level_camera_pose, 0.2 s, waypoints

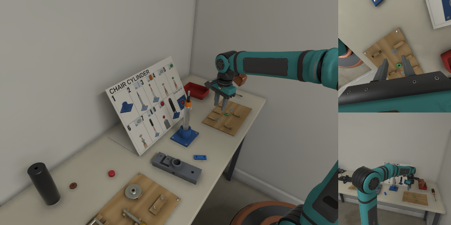R 260 580 838, 2 100 1, -58 0 81, 36. Base. Camera 1455, 2 60 80, 100 -3 0
R565645459502600501442500581036 B500500500

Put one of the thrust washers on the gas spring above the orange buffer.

R567655461500600500443500582036
